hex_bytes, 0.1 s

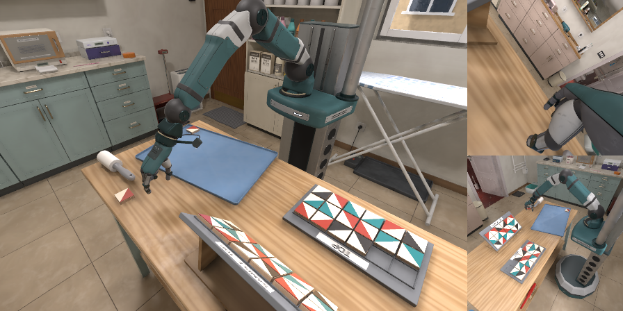R -241 483 531, -11 99 12, -61 3 -79, 39, tips 15 9 124, 15 84 126, 6 44 74. Base. Camera 554, 0 58 82, 100 1 0

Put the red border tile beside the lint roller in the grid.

70A8A9823805810868963800800800800800800800800800800800800
